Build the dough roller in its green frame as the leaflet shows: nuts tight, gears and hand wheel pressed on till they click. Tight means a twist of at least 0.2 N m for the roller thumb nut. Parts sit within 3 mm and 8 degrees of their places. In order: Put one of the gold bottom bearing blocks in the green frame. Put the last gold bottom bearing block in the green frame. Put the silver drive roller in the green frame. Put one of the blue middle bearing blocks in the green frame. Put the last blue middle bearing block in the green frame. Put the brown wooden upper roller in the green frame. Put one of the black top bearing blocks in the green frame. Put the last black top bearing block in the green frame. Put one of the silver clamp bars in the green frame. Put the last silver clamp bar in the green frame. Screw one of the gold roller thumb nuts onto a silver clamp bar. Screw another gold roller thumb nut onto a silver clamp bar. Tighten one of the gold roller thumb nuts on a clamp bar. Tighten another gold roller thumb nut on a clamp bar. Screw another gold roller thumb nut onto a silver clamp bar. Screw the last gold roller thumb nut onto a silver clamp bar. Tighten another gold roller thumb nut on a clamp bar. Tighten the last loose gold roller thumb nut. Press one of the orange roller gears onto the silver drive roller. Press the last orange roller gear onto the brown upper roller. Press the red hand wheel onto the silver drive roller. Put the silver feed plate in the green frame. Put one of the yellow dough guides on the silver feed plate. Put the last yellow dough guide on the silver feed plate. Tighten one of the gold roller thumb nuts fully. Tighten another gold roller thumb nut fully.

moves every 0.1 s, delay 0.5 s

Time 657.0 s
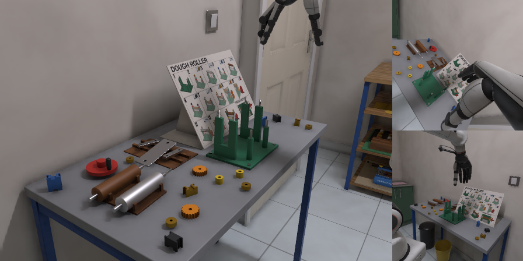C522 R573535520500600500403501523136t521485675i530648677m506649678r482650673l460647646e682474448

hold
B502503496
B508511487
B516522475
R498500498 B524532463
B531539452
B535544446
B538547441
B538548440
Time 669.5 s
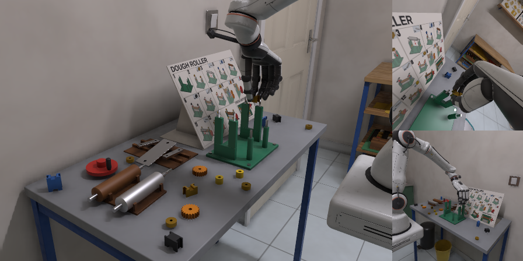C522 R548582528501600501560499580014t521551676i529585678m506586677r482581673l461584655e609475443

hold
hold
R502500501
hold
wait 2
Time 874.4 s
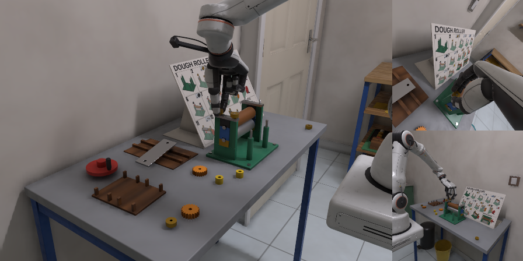C522 R518583498499600500547500589013t517548675i533578677m510587679r486560580l469559573e599478439

Rt512528490i497491496
hold
R502500500499502500500
R502500500499510500500
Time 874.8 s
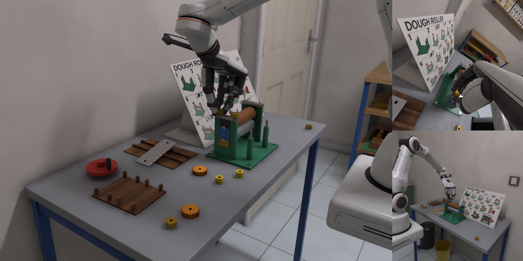C522 R518583498500600501567499574012t516549675i534579677m509585679r485561579l469560572e592481441

R502500500499518500500
R502500500499521500500t512528490
R502501499499521501500
R503501499499514501500t514528490i498491497m498477488
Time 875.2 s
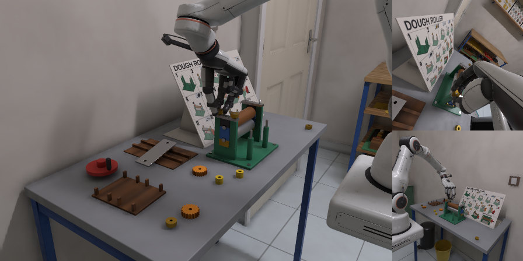C522 R518583498500600500568499573013t517549675i534580677m509585679r485561579l469560572e591481442

hold
Rt517529490i498493498
hold
Rt514522493i498495498m497481491
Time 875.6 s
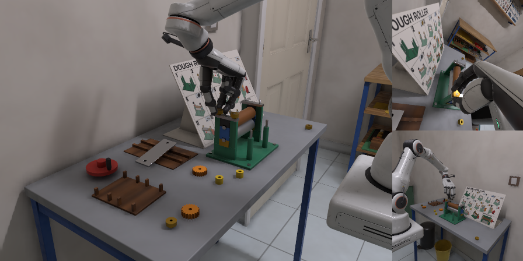C522 R518583498500600501585499552014t515548675i534579676m510588679r485561579l469560572e585484445

R502501498499503500500t505508498i499498499m499493497
Rt500499500i500501500m500501500
Rt500499500i500501500
R503501498498502501500t500498500i500502500m500502500
Rt500498500i500502500m500502500
Rt502494500i500508500m500505499r500499502l500499502
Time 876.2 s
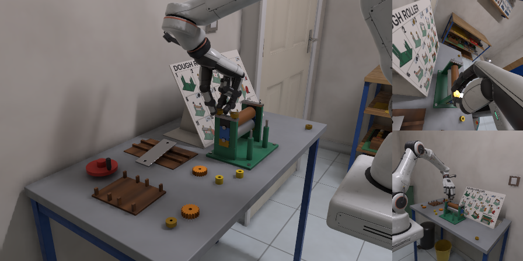C522 R518583498500600501587499549014t514548675i534578677m510588679r485561579l469560572e584485445

R502500499t504495501i500510500m499504499
Rt505497501i499510501m499501499r500497508l501497507
Rt504500501i499504501m499498499r500498505l502496506
R501499500500499500500t503501500r501496506l501498507
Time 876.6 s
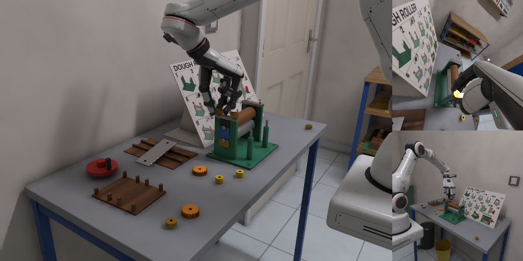C522 R518583498500600500589500546018t514546675i535581677m510590680r485561579l469560572e584485446

R501499500500494500500t502501500i500498500r501497505l501500505
R501499500500484500500
R502499500500474500500r500500503l501500503
R502498499500464500500
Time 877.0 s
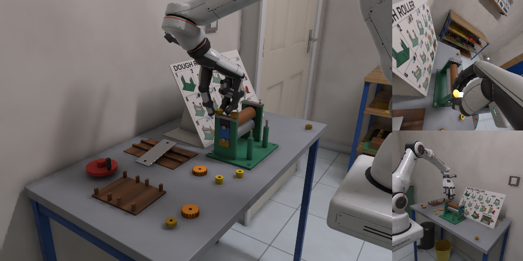C522 R518583498500600500589500546031t518541676i534591677m510594679r486559583l468558575e584485446

R502498499501458501500r499501502
R502498499501456501500
R502498499501456501500r500501502
R501497499501456501500r500501501
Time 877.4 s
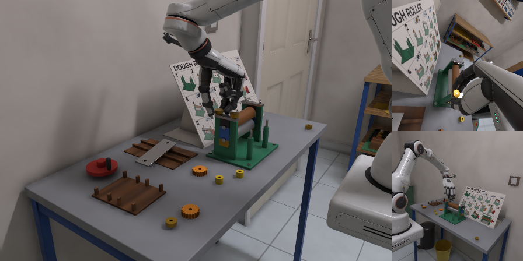C522 R518583498501600499580500560029t521542676i534591678m509592678r487555591l470556583e588482443

R502497499500460501500t500505500i500496500m500495500
R502498500500467501500
R501498500501477502500i500495500m500495500
Rt500504500i500495500m500495500
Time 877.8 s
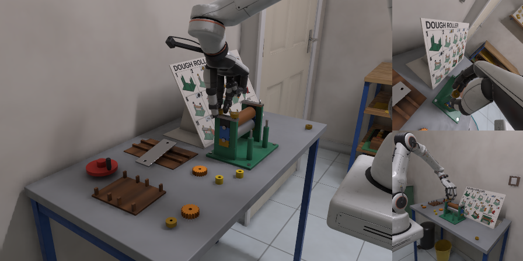C522 R518583497501600499530500595029t521542676i534591678m509592678r486556593l470556585e606476437

R501498500500499501500t500499500i500495500m499500500
R501499500500502501500i500495500m500500499
R501500500500507501500t501505498i499498499m500496498
R501500500500516500500t502517495i498494497m500491497r500501497l500500497
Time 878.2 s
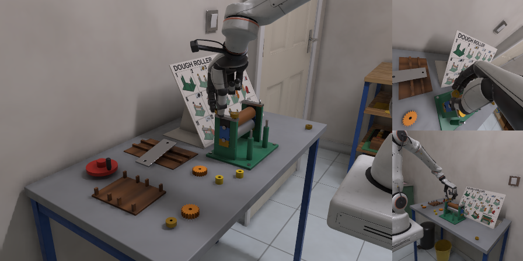C522 R519583497502600500475501597021t521545677i534587678m509587678r486557594l470556585e619473434

R500500500500526500500t502525493i497490496m499487496r500500496l501500496
R500500500500535500500t503526492i498488496m499487495r500500496l501501496
R501500501499540499500t505528490i497487495m499486493r500500496l501501496
R501500502499542499500t508529490i497487495m500484493r500500496l501501496
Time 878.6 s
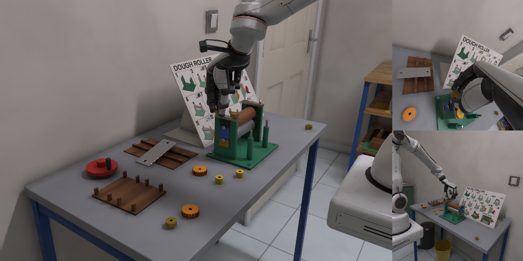C522 R519583497500600500473500596019t521545677i534583678m509587678r486557594l470556585e619473434

R502500501499539499500t511529490r500501496
R502500500499532499500r500501496l500501497
R502500500499523499500
R502500500499512499500t514529490i497489496m498482492r499501496l500501497
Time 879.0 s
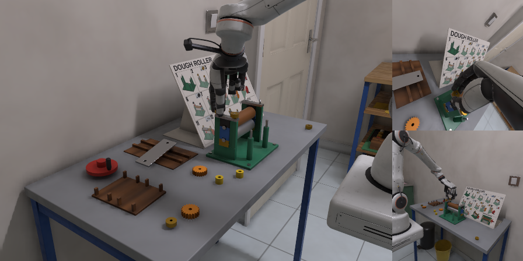C522 R518583497499600500516500599013t516549676i534581677m508586678r486557589l470556580e606475437

hold
Rt515529490r499501497l500501497
hold
R503500500500505500500t516529490r500502499l500501499
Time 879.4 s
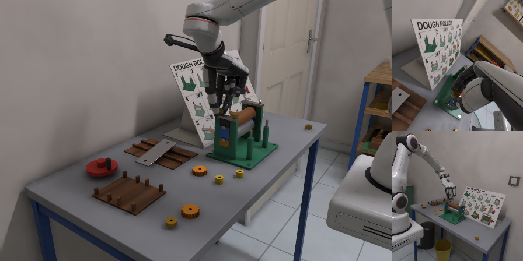C522 R518583498499600500560500580013t514549676i534580677m510586678r486558585l470557577e595479440

R503500500500513500500
R503500500499520500500
R503500500499523500500t517530489m499482491r500502499
R503501499499519500500
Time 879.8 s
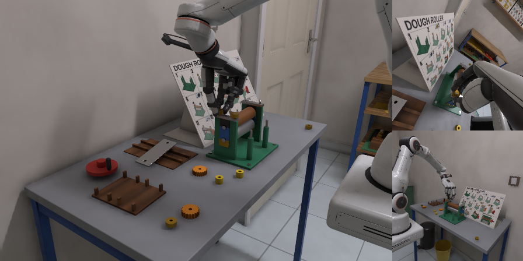C522 R518583498500600500567500574013t515549676i534580677m508586678r486559580l469559573e592481441

R504500497499511500500t507528489i497492497m499480490
R504500496t497521492i498492497m499477490
Rt493518493m499477490
hold
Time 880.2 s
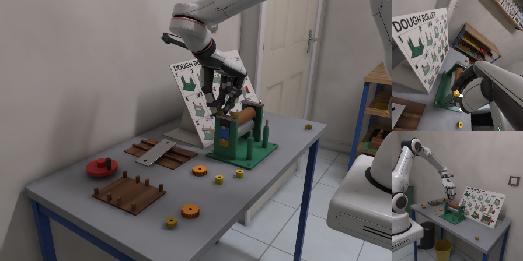C522 R518583498500600500580500559013t518549676i534579677m509587679r486560580l469560572e586484444

Rt496511496i499496498m500488494
R502500494499502500500t500502499i499500500m500499499
R502500495499503500500t500500499i500501500m500501500
R503500495t500499500i500501500m500502500
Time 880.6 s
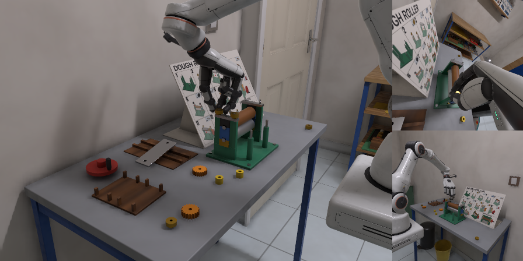C522 R518583499500600501587499548002t533557674i532575676m508586679r486561579l469560572e584485446

Rt499498500i500501499m500502499
Rt498498500i499501499m500502499
Rt493490501i500508500m500506499r500499502l500499502
Rt488486502i500510501m500506500r500500506l501497507
Rt485486502i500511501m500503500r500498506l500498505
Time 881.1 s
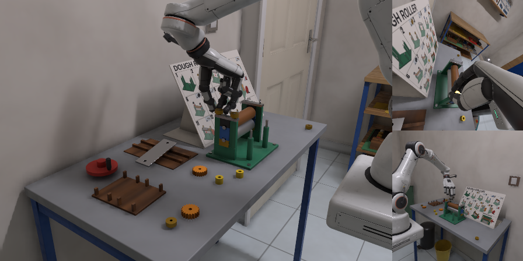C522 R518583498501600501589499546007t535556674i533580677m508589679r486561579l469560572e584485446

Rt489493501i500504501m500497500r500495506l501498507
Rt497500500i500500501r500497506l501499506
R501499501500493500500t501503500r500499507
R501499500500483500500
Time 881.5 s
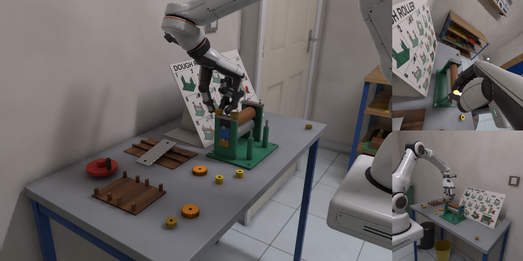C522 R518583498500600500589499546020t532549675i533586677m509593678r486561581l469559574e584485446

R502499499500473501500l500500501
R502498499500463501500
R501498499500457500500
R501498499501456500500
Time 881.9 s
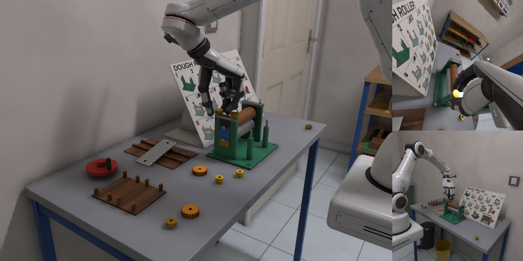C522 R518583498501600500587499550030t520541676i533592678m509592678r486557591l470556583e584485445

R502498499501457501500
R502497499500456502500
R502497500500460502500t500504500i500494499m500496500
R502498500501467501500
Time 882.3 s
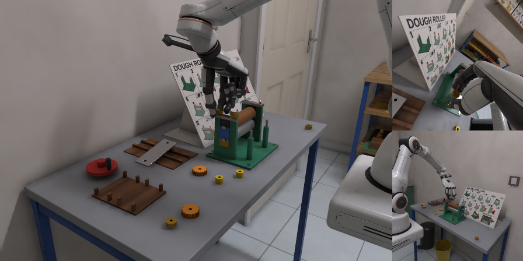C522 R518583497501600499551500586029t521542676i533592678m509592678r486557593l469556584e597478440

R501498500501478501500t500504500i500494500m500495500
R501498500t500504500i500496500m500495500
R501499500500500502500t500499500i500501500m500495500
R501499500500502501500t501500500i500499500m501500500
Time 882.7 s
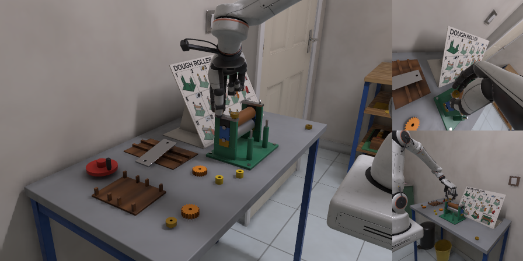C522 R519583497501600499490501599026t521543676i533590678m509591678r486557593l469556584e615474435

R501499500500508500500t501511497i499494498m500496498r500500499l501500499
R501500500500517500500t502521494i499489497m500491496r500500496l501501496
R500500500500527500500t502519494m499492496
R500500500500536500500t504521494i498490497m499491496r500500496l501501496
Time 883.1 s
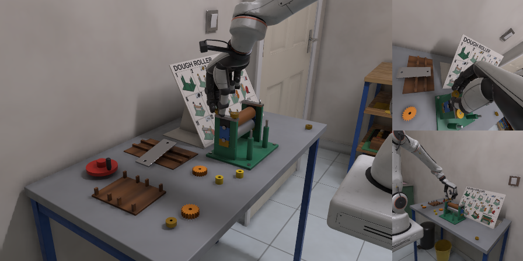C522 R519583497500600500471500596019t521545677i533585678m509585678r486557593l469556584e620473434

R501500501500540499500t506523492i497489496m499489495r500500496l501501497
R501500501499542499500t508526491i497488496m499486494r500500496l500501497
R500501501499539499500t510529489i497487495m500486494r500501496l500501497
R500501501499532499500i497487495r499501496l500501497
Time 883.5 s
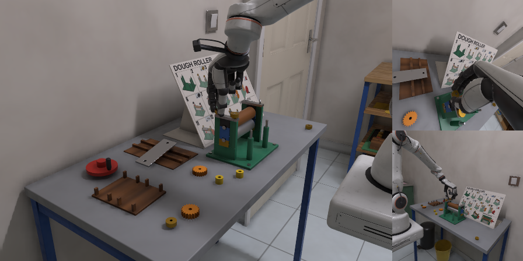C522 R519583497500600500495500600016t519547676i534583678m509585678r486557590l470557581e614474435

R502500500499521499500r499501496l500501497
R502500500499510499500t513527490m499484493r499501497l500501497
hold
Rt515527491r500502498l500500498
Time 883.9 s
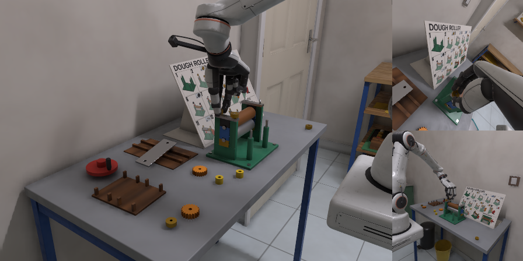C522 R518583497499600500552500585013t517549675i534581677m508585677r486558585l470558577e597478439

hold
R503500500500506500500t517527490r500502499
R503500500500515500500
R503500500499521500500
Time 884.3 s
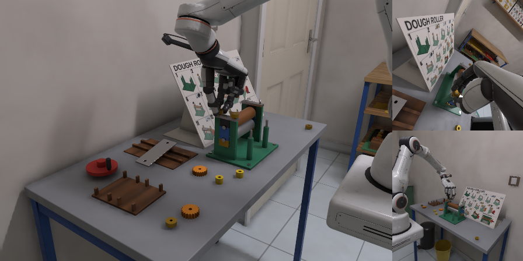C522 R518583498500600500567500574012t514550675i534580677m510586678r486559581l469559573e592481441

R503501500499523500500t519528490m498482492
R504501499499519500500
R504500497499510500500t505528490m498480491
Rt494517494i498492498m499480491
Rt491519493m500485494
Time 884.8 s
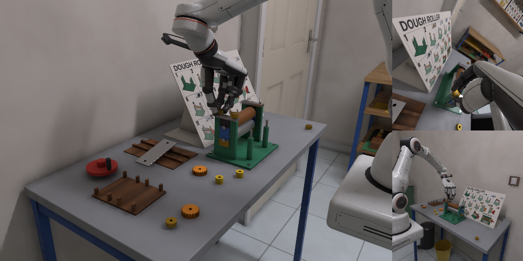C522 R518583498500600501576499565013t514549675i534580677m510587678r486561580l469559572e588483443

hold
Rt494516493i499494497m499486494l500500501
R503501495498502500500t491503498i500503499m499494497r500500504l500500504
Rt489488502i501513501m500503499r500497510l501497509
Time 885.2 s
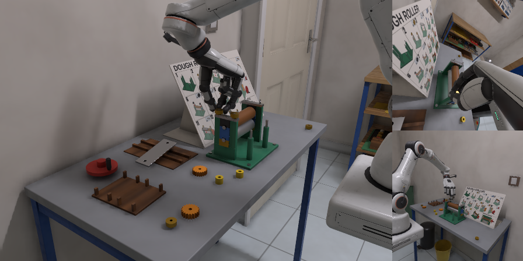C522 R518583499500600501588499548001t534559673i532576675m508585677r486561580l469559572e584485445

R503501495499502500500t488483503i501515502m500506500r500497512l502497510
R502501495t487482503i501513502m500506500
Rt490489501i500505501r500499504l501499504
Rt498497500
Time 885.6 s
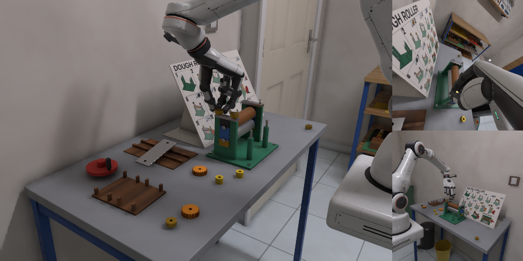C522 R518583499500600501588500547002t533558674i533577676m509586678r486561581l468559573e584485446

Rt501502500m500502501r500500501
R501498501t503503500
R502490500
R504482501t501499500i500502500m500503501
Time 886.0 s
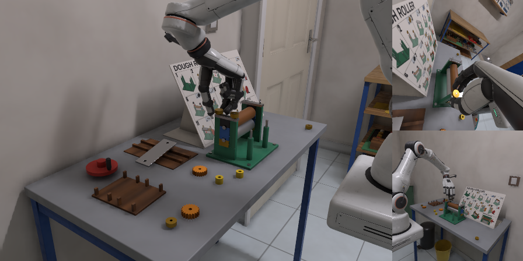C522 R518583497500600500589500546032t520539677i534593678m509592677r486557593l470556584e584485445

R514479505m500501500
R528483511500499500500
R540495515
R547505518500499500500
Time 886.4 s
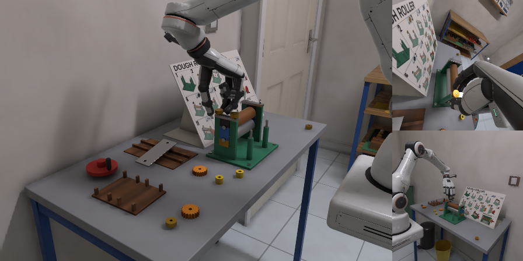C522 R518582498500600500589500546031t521540677i533592678m509593678r486557594l470555585e584485445

R549510520500499500500
R550510520500499500500
R549511521
R547512522500499499500
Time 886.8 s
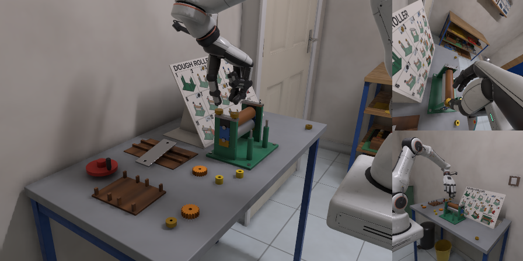C522 R529576502499600500588501547034t521539677i533594678m509594678r486557594l470555585e594480444

R546514524501499499500
R545514525501499499500
R543515527501499499500
R542516529
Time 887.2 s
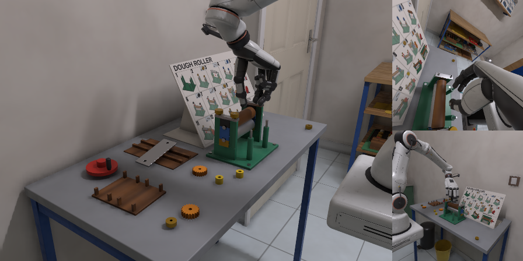C522 R550581510498600499588502548034t521539677i533594678m509594678r486557594l470555585e607476442

R541517530502499499500
R540517532
R539518532502499498500
R539518532501498498500
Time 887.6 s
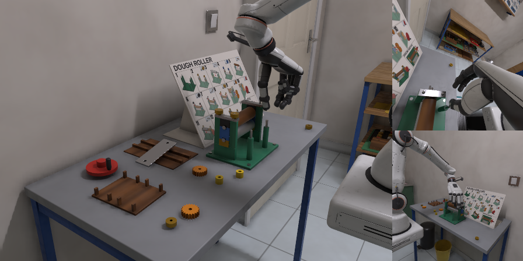C522 R569587521498600498586503550034t521539677i533594678m509594678r486557594l470555585e614474441

R539518531
R539518531502499499500
R537517530
R535516528502499498500
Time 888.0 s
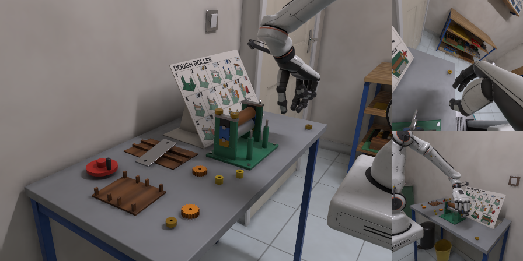C522 R586595534498600498586502552034t521539677i533594678m509594678r486557594l470555585e616475445

R526512521
R517508514
R509503508
R504501504502500499500
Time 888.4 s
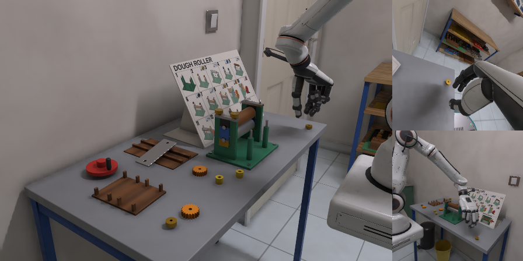C522 R603603547499600498584502553034t521539677i533594678m509594678r486557594l470555585e616476452

hold
hold
hold
hold
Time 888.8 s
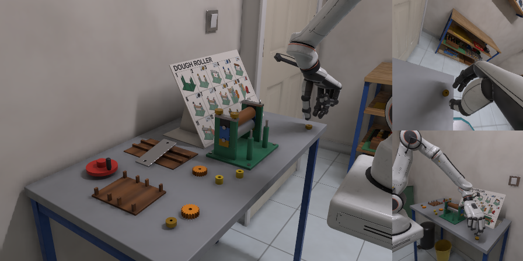C522 R612607554500600498584501554034t521539677i533594678m509594678r486557594l470555585e616478457

hold
R500500499
hold
hold
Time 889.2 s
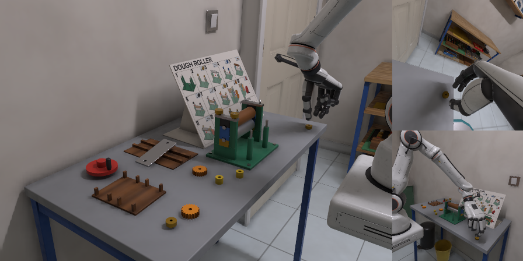C522 R612607554500600500584500554034t521539677i533594678m509594678r486557594l470555585e616478457

R500499499
hold
R500500500
R498505504
R495511508
R494517508
R496519506
R498518503
R500515501t500504500i500497500m500497500
R500509500t500506500i500495500m500495500
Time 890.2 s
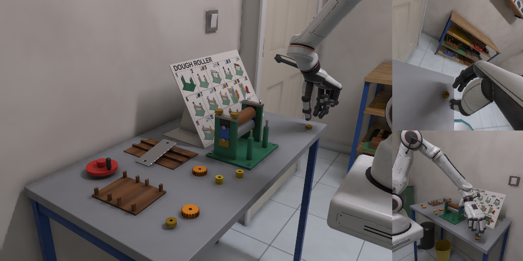C522 R611609556500600500584500554034t521539677i533594678m509594678r486557594l470555585e615479460

Ri500495500m500495500
R500500499t500505500i500494500m500494500
Rt500504500i500495500m500494500
Rt500505500i500494500m500494500
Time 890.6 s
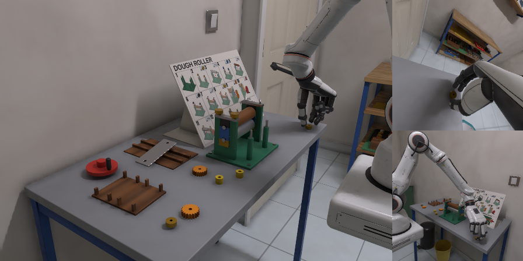C522 R609617558500600499584500554034t521539677i533594678m509594678r486557594l470555585e612482467

Rt500503499i500498499m500498499
Rt501511496i499496498m500496497r500500497l500501497
Rt501518494i499493497m500493496r500500496l501500496
Rt502519494i499491497m500492496r500500496l501501496
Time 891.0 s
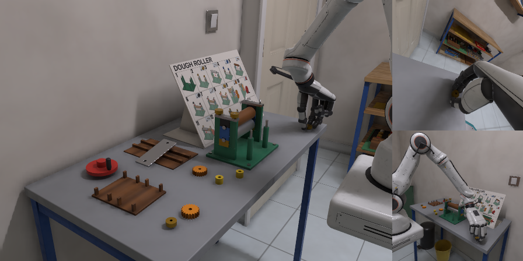C522 R610619558500600500584500554020t521546677i533587678m509587678r486557594l470555585e612482467

Rm499491496r500500496l501501496
R500497500t501517495i498491497r500500496
R500490500r500501496l500501497
R499481498r500501496l500501497
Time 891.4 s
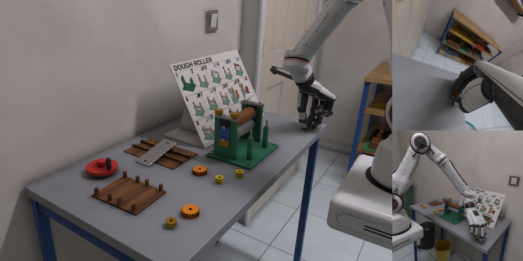C522 R610619558500600500584500554017t522547676i534586678m509586678r486557592l470556583e612482467

R493472494500499500500
R485467489500498500500r499501496l500501497
R475468483499497500500
R466472477499497500500r500501497l500501497
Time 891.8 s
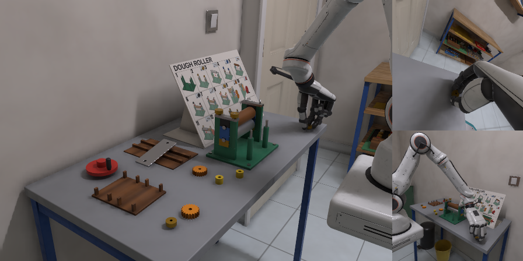C522 R609618558500600500584500554015t522549676i534585678m508586677r486557587l470557578e612482466

R462475475499497500500r500502498
R461475475499496501500
R461475475498496501500
R461475475498496501500
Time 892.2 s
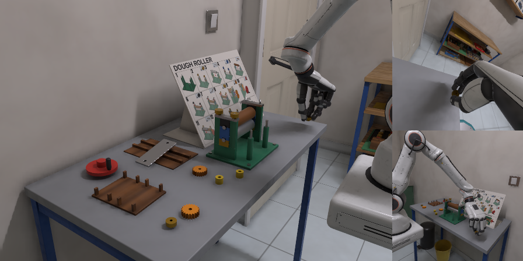C522 R605606555500600500583500556015t522549676i534585678m508585677r486559582l469558574e614478457

R462476476498496501500
R462476475498496501500
R462475475498496501500
R462475475498496501500
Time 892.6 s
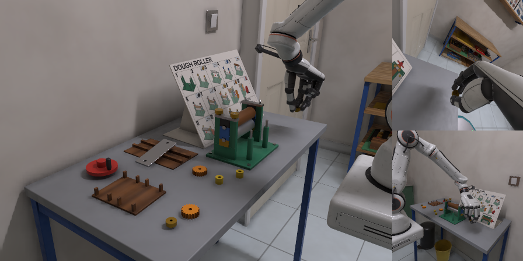C522 R588595545500600500580499560015t522549676i534585678m508585677r486560580l469559572e614475448

R463476477498496501500
R466479479498497501500
R477491485499498501500t499516495r499501499
R489503492
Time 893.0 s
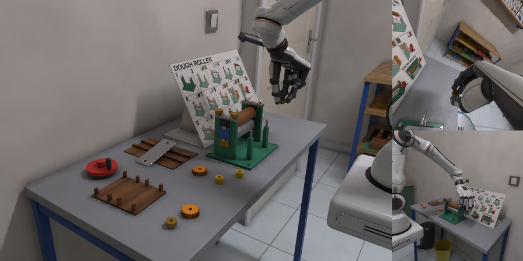C522 R572584535500600500577500564015t522549676i534585678m508585677r486560580l469559572e614474443

R496506498
R499503499
hold
hold
